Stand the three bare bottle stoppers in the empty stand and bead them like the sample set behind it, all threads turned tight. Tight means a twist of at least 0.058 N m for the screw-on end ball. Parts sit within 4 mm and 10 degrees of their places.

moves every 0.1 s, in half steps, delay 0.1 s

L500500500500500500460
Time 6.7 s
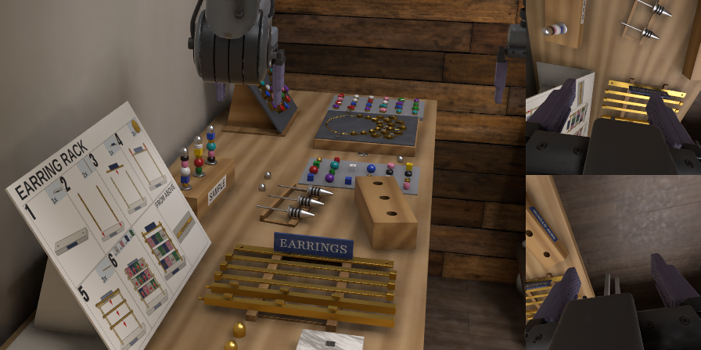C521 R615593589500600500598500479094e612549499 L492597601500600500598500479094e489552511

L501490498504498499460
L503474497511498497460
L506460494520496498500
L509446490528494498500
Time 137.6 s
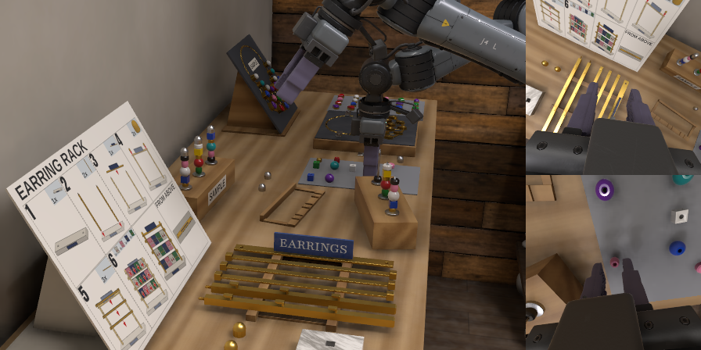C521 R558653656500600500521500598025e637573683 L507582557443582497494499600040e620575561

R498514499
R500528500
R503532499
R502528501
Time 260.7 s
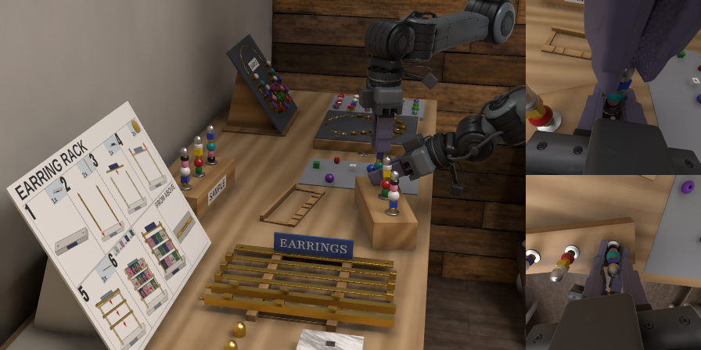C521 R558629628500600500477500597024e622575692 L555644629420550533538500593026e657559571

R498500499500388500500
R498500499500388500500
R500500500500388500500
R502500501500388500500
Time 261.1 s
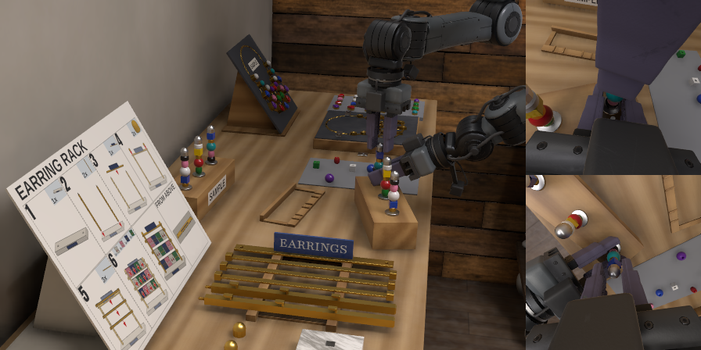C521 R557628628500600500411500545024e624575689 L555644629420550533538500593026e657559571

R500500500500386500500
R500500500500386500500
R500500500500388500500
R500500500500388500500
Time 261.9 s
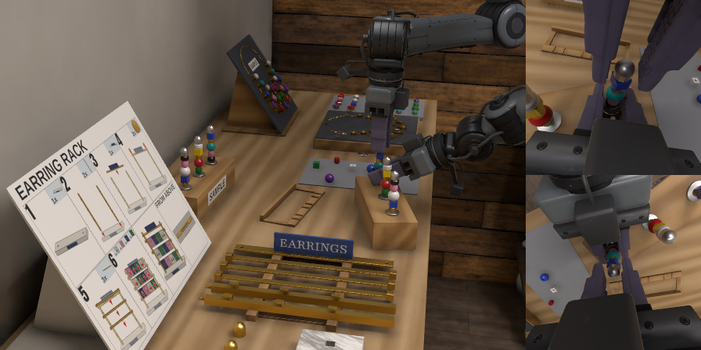C521 R558629628500600500471500404024e625575678 L555644629420550533538500593026e657559571

R500500500500388500500e495496476
R500500500500388500500e497498488
R500500500500392500500e500500496
R500500500500416500500e501502503
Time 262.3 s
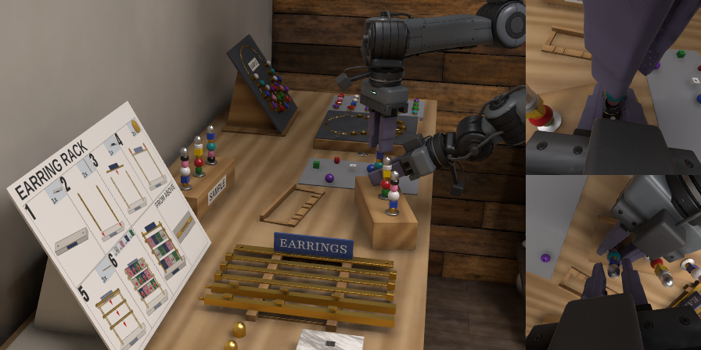C521 R558629628500600500554500416024e624574673 L555644629420550533538500593026e656559571

R500500500500444500476
R500500500500472500500
hold
hold
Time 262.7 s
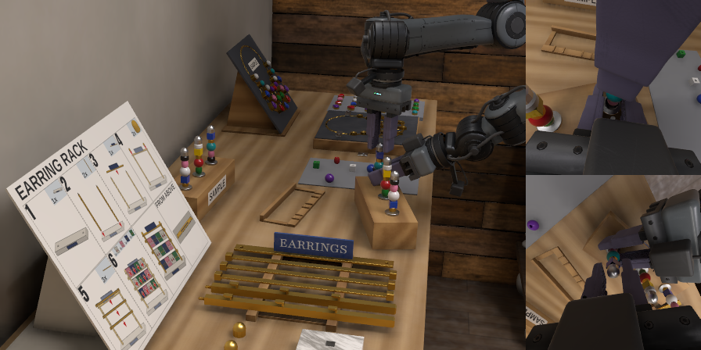C521 R558629628500600500581500441024e624574673 L555644629420550533538500593026e657559571

hold
hold
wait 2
R500500500500548500500
R500500500500596500500
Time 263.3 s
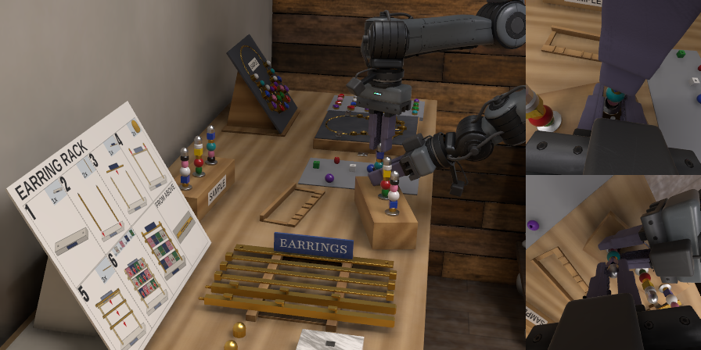C521 R558629628500600500580500440015e624574673 L555644629420550533538500593026e657559571

R500500500500612500500
R500500500500612500500
R500500500500612500500
R500500500500612500500
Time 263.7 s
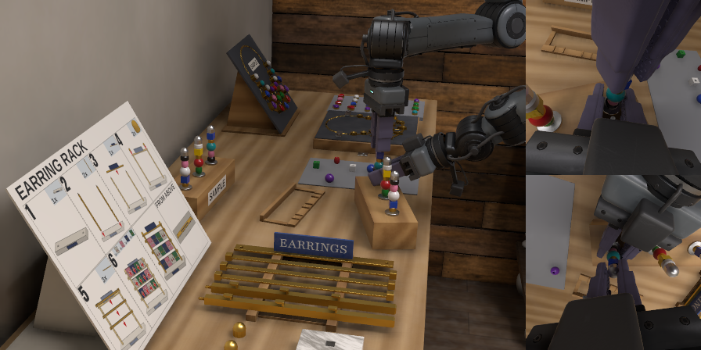C521 R557629628500600500513500401015e625575679 L555644629420550533538500593026e657559571

R500500500500612500500
R500500500501612498500
R500500500501614498500
R500500500500614500500
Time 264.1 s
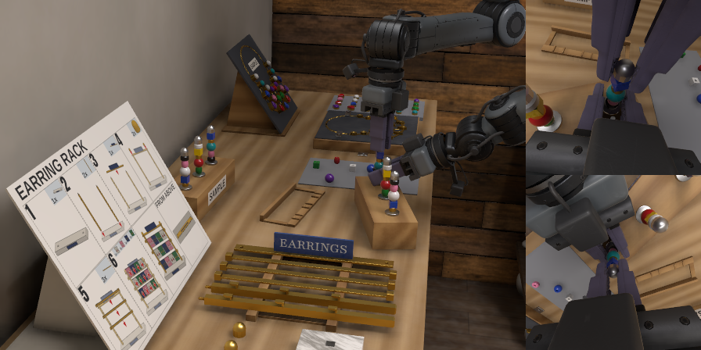C521 R557629628500600500433500426015e625575685 L555644629420550533538500593026e657559571

R500500500500612500500
R500500500501612498500
R501500498501612498500
R501500498500612500500
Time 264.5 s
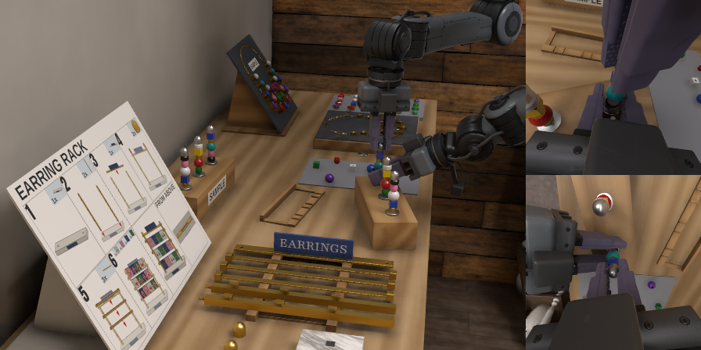C521 R557629628500600500400500504015e624575689 L555644629420550533538500593026e657559571

R500500500500612500500
R500500500500614500500
R500500500500614500500
R500500500500612500500
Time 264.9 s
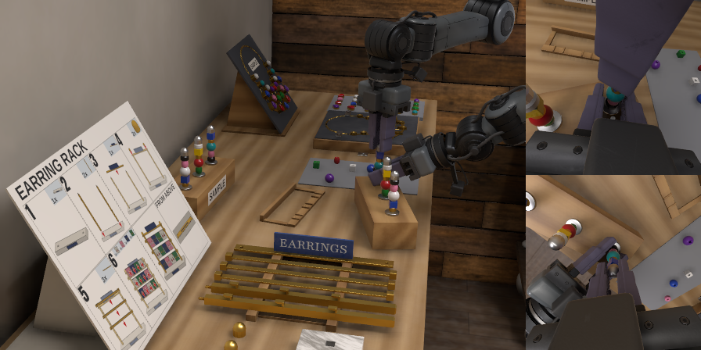C521 R557629628500600500439500579015e621575693 L555644629420550533538500593026e657559571

R500500500500612500500
R500500500498614499500
R500500500498612499500e473500501
R500500500500612500500
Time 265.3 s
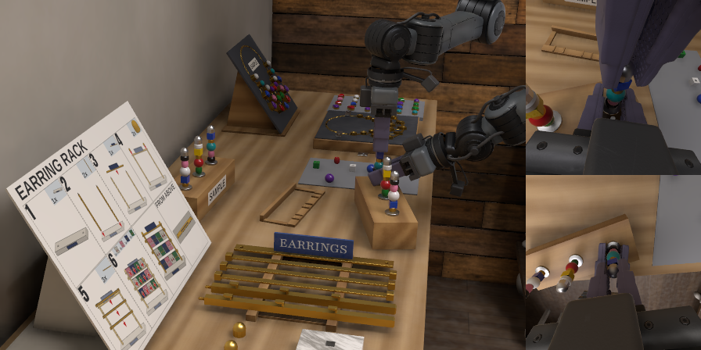C521 R557629628500600500522500598015e617575694 L555644629420550533538500593026e657559571

R500500500500612500500
R500500500500614500500
R501500498500612500500
R500500500500612500500
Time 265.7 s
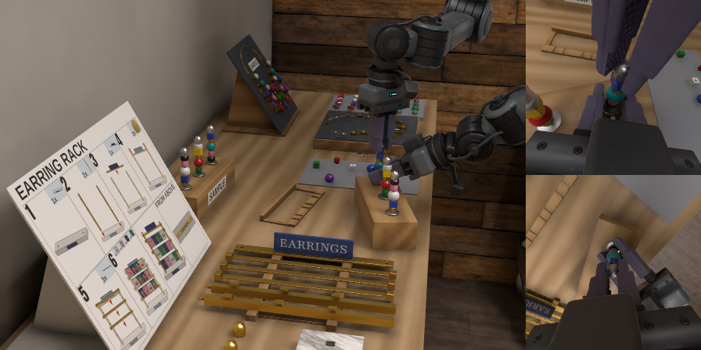C521 R558629628500600500589500546015e610575694 L555644629420550533538500593026e657559571

R500500500500612500500e477496496
R500500500500614500500e493498497
R500500500500614500500e498500499
R500500500500608500500e498502499
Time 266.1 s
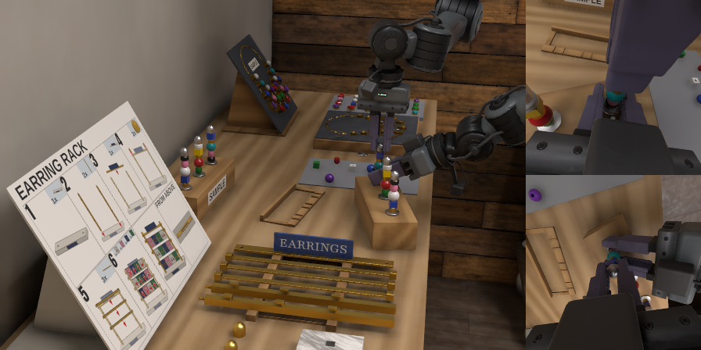C521 R557629628500600500587500451015e605574693 L555644629420550533538500593026e656559571

R500500500500584500500
R500500500500554500510
R500500500500528500509
hold
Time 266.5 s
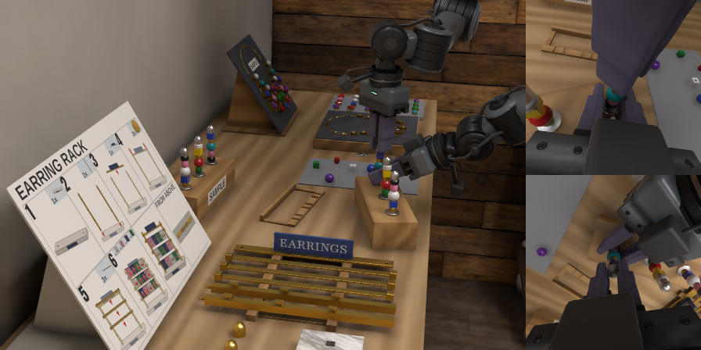C521 R557629628500600500551500414015e604574693 L555644629420550533538500593026e657559571

hold
hold
hold
R500500500500492500500
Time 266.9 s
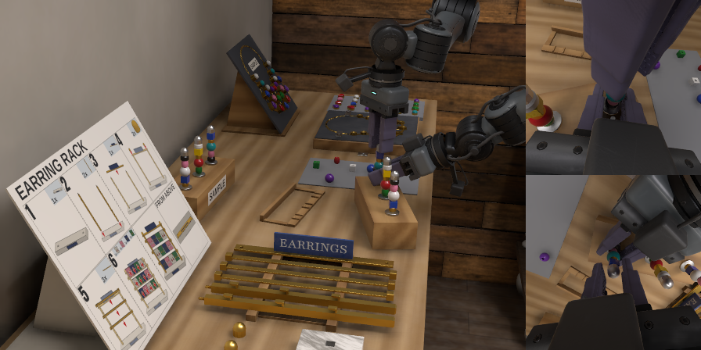C521 R558629628500600500547500412024e603574693 L555644629420550533538500593026e657559571

R500500500500452500500
R500500500500408500500
R500500500500390500500
R500500500500388500500
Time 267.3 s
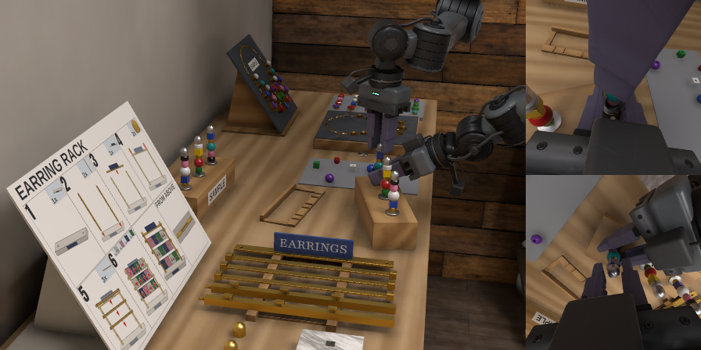C521 R558629628500600500576500435024e607575693 L555644629420550533538500593026e657559571

R500500500500386500500
R500500500500386500500
R500500500500388500500
R500500500500388500500
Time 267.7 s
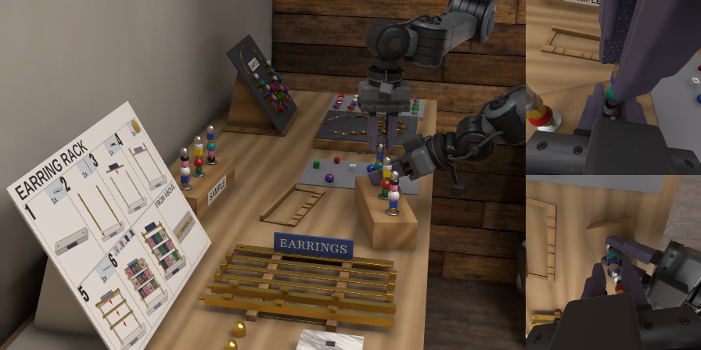C521 R558629628500600500599500517024e613575694 L555644629420550533538500593026e656559571

R500500500500388500500
R500500500500388500500
R500500500498388499500
R500500500498388499500
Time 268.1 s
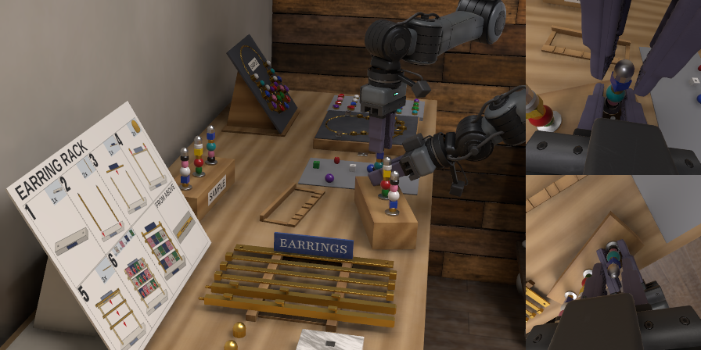C521 R558629628500600500551500586024e618575694 L555644629420550533538500593026e656559571

R500500500500388500500
R500498500500388500500
R498498499500386500500
R500500500500386500500
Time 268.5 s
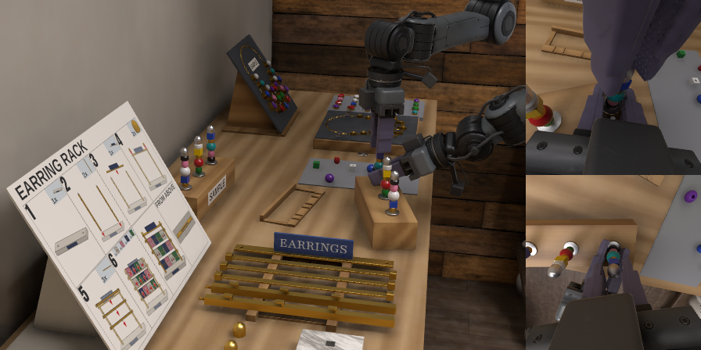C521 R557629628500600500467500594024e622575691 L555644629420550533538500593026e657559571

R500502500500388500500
R500500500500388500500
R500500500500388500500
R500500500500388500500
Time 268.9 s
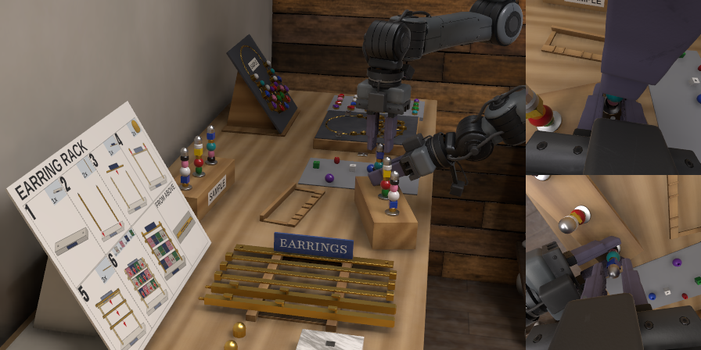C521 R557629628500600500406500535024e624575688 L555644629420550533538500593026e656559571

R500500500500388500500
R500500500500388500500
R500500500500386500500
R500500500500386500500
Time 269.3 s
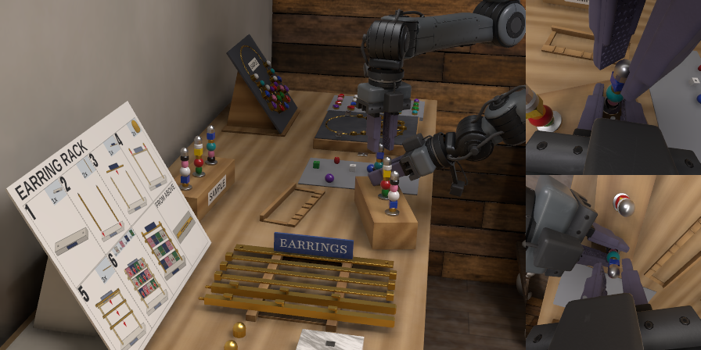C521 R557629628500600500413500451024e625575683 L555644629420550533538500593026e657559571

R500500500500388500500
R500500500500388500500
R500500500500388500500
R500500500500388500500e497498477
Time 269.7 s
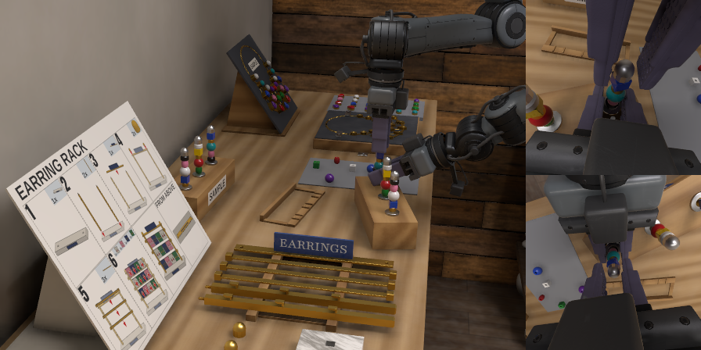C521 R557629628500600500482500402024e625575677 L555644629420550533538500593026e656559571

R501500498500388500500e499500493
R500500500502392501500e499500497
R500500500500416500500e500500500
R500500500500446500476
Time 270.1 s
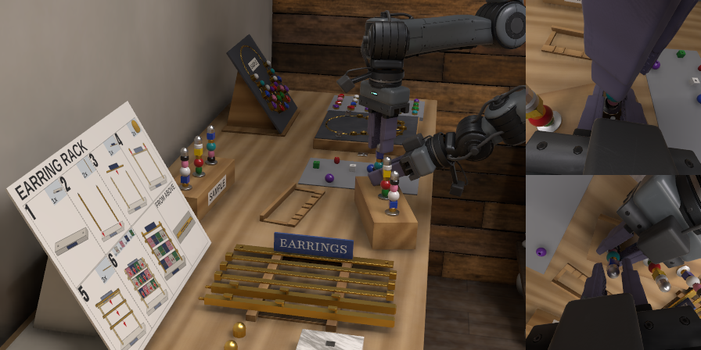C521 R558629628500600500563500422024e624574674 L555644629420550533538500593026e657559571

R500500500500472500500
hold
hold
hold
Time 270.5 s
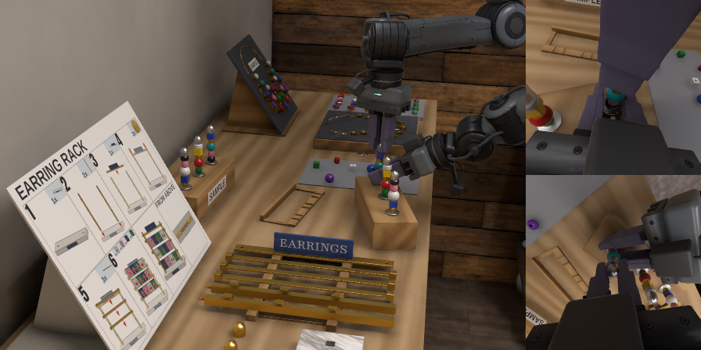C521 R557629628500600500581500441015e624574673 L555644629420550533538500593026e657559571

hold
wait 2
R500500500500548500500
R500500500500598500500
R502500501500612500500
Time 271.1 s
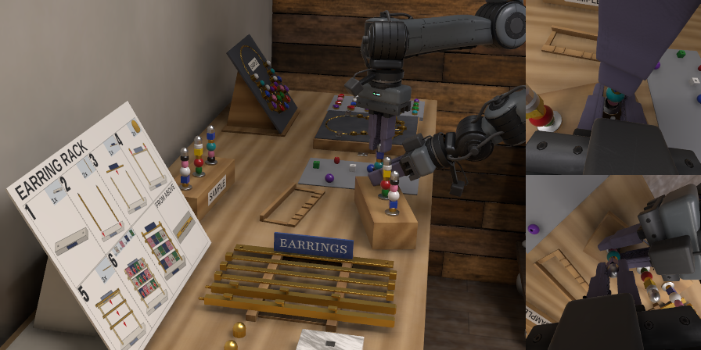C521 R557629628500600500571500429014e624574674 L555644629420550533538500593026e657559571

R500500500500612500500
R500500500500612500500
R500500500500612500500
R500500500500612500500
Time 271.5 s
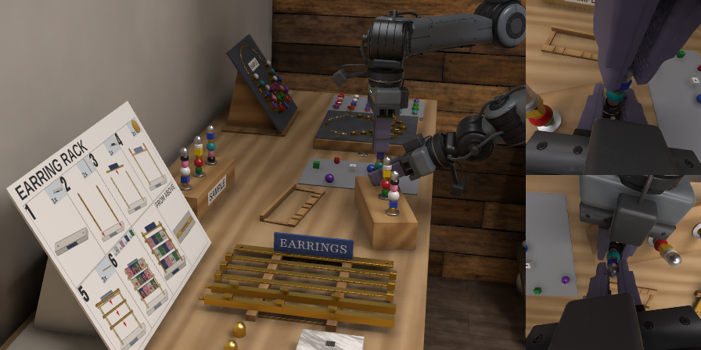C521 R557629628500600500491500400014e625575681 L555644629420550533538500593026e657559571

R500500500500612500500
R500500500500612500500
R500500500500614500500
R500500500500614500500
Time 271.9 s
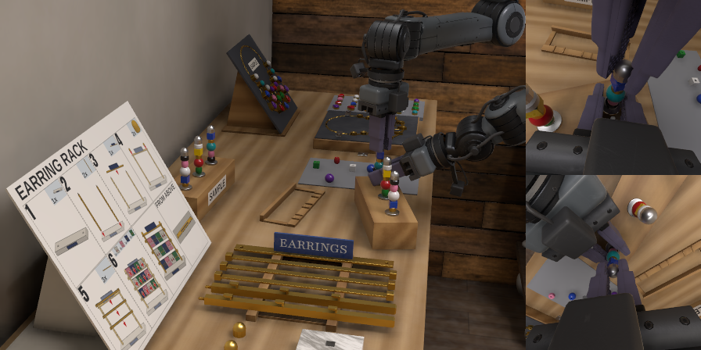C521 R557629628500600500418500442014e625575687 L555644629420550533538500593026e657559571

R501500498500612500500
R501500498500612500500
R500500500498612499500
R500500500498612499500
